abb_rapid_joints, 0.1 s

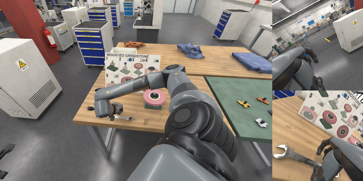R joints 45 67 -65 106 -140 93 -57, 485 -295 890, 1 0 -100, 34 -94 0, 18, tips 17 22 107, 26 70 109, 6 44 75, -13 40 66. L joints 66 74 -70 128 -147 87 -67, 528 189 1050, 33 -2 -94, -77 -58 -26, 26, tips 17 -17 108, 27 -76 109, 6 -44 75, -13 -40 66. Torso joints 741. Base. Head -49 43. Camera 105 -62 1501, 48 -55 -68, -75 -66 0
T_ROB_R: MoveAbsJ [45.2,67.0,-64.7,105.9,-140.0,92.7,-57.4], vmax, fine, tool0;
T_ROB_R: g_MoveTo 18.1;
T_ROB_R: Set_thumb [17.3,22.3,107.4];
T_ROB_R: Set_index [26.1,69.9,108.9];
T_ROB_R: Set_middle [5.6,43.9,74.7];
T_ROB_R: Set_ring [-13.1,40.2,66.4];
T_ROB_L: MoveAbsJ [65.9,74.2,-69.5,128.3,-147.1,87.2,-66.8], vmax, fine, tool0;
T_ROB_L: g_MoveTo 26.4;
T_ROB_L: Set_thumb [17.0,-17.2,107.8];
T_ROB_L: Set_index [26.7,-76.2,109.2];
T_ROB_L: Set_middle [5.6,-43.8,74.6];
T_ROB_L: Set_ring [-13.1,-40.5,66.4];
Set_torso [741.0];
Set_base [0.0,0.0,0.0];
Set_head [-48.6,43.0];

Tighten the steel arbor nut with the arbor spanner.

T_ROB_R: MoveAbsJ [44.8,66.4,-65.3,105.1,-140.9,91.7,-57.5], vmax, fine, tool0;
T_ROB_R: g_MoveTo 18.4;
T_ROB_R: Set_thumb [17.2,22.1,107.2];
T_ROB_R: Set_index [26.7,69.9,108.9];
T_ROB_R: Set_middle [5.6,44.1,74.6];
T_ROB_R: Set_ring [-13.3,40.2,66.6];
T_ROB_L: MoveAbsJ [65.9,74.1,-69.5,128.2,-147.1,87.2,-66.9], vmax, fine, tool0;
T_ROB_L: g_MoveTo 26.5;
T_ROB_L: Set_thumb [16.9,-16.5,108.5];
T_ROB_L: Set_index [26.9,-76.3,109.1];
T_ROB_L: Set_middle [5.6,-43.4,74.2];
T_ROB_L: Set_ring [-13.2,-40.5,66.5];
Set_base [-0.1,0.0,0.0];
Set_head [-48.5,43.0];
